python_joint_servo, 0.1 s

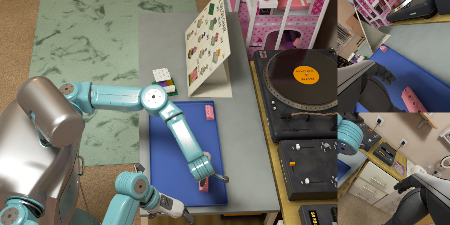R joints 118 37 -73 112 -106 99 -109, 533 -131 249, 0 0 -100, 100 0 0, 96, tips 15 -12 123, 21 106 124, 4 106 125. L joints 113 9 -113 65 88 -106 147, 603 169 52, -1 0 -100, 9 -100 0, 76, tips 15 -1 124, 21 -92 126, 4 -92 125. Torso joints 180. Base. Camera 614 -725 1500, -10 62 -78, 98 18 2
right.servo_j([2.065, 0.639, -1.275, 1.953, -1.855, 1.731, -1.899])
right.gripper.move(0.096)
right.move_thumb(0.015, -0.012, 0.123)
right.move_index(0.021, 0.106, 0.124)
right.move_middle(0.004, 0.106, 0.125)
left.servo_j([1.976, 0.152, -1.968, 1.128, 1.532, -1.856, 2.558])
left.gripper.move(0.076)
left.move_thumb(0.015, -0.001, 0.124)
left.move_index(0.021, -0.092, 0.126)
left.move_middle(0.004, -0.092, 0.125)
torso.move(0.180)
base.move(0.000, 0.000, 0.000)

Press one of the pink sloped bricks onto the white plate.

right.servo_j([2.065, 0.638, -1.275, 1.952, -1.854, 1.731, -1.898])
left.servo_j([1.939, 0.064, -1.959, 0.969, 1.535, -1.870, 2.542])
left.move_thumb(0.015, -0.001, 0.125)
left.move_index(0.021, -0.092, 0.125)
